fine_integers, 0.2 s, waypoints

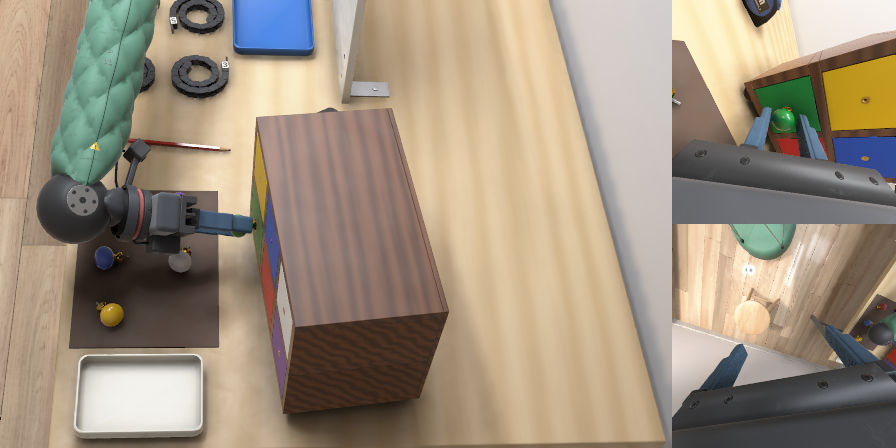R 541 48 400, 0 0 -100, 0 100 0, 110. L 820 557 73, 44 84 -31, 58 0 82, 36. Camera 1497 42 1222, -42 43 -80, 61 79 10
54097,4755,39984,12,-31398,31,11000,81964,55656,7286,-12303,-22002,-18221,3596

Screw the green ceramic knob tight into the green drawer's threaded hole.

54098,4749,39959,4,-31407,21,11000,81926,55705,7167,-10147,-24271,-19011,2596
